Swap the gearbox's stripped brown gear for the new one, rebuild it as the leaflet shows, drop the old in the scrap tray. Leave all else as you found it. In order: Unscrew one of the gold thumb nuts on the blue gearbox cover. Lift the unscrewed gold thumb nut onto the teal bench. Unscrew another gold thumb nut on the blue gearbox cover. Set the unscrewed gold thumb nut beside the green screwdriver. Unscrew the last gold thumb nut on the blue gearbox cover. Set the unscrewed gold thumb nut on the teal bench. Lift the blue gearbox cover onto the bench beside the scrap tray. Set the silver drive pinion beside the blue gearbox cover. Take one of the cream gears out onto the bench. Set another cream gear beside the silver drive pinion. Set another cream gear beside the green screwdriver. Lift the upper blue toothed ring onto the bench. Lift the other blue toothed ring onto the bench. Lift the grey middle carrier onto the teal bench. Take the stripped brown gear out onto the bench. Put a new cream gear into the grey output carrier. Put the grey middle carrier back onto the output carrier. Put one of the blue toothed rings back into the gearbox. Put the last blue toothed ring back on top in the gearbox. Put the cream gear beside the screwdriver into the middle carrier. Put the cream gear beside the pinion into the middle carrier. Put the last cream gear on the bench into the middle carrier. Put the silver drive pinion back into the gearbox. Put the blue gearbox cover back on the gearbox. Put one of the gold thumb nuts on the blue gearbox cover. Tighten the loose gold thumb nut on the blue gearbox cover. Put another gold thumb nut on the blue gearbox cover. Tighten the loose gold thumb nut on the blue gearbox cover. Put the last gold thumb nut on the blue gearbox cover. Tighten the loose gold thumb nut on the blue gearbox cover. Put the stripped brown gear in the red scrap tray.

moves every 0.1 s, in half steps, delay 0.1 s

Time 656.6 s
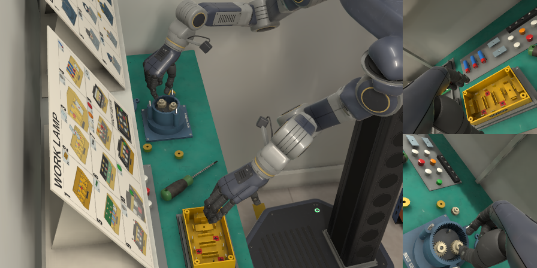C544 R480812612499600495421497439011t515529624i515565626m506544570r490540564l478540557e556791678 L526801501500600500596500527096t515512623i521394624m504394625r487393622l472396602e571795562

R459498449504532501500m500500502r500500502
R455518441503534499500m500500502
R456530444503530499500m500500502
R460534452503526499500m500500502l501499501
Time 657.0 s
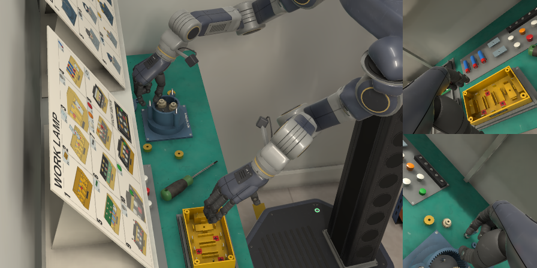C544 R473812603500600497410498456011t515529624i515566626m506543572r490540566l478540558e544789672 L526801501500600500596500527096t515512623i521394624m504394625r487393622l472396602e571795562

R467532459502524501500m500500502
R471532461503522502500e467494463
R473534465503520499500
R481532475502514501500
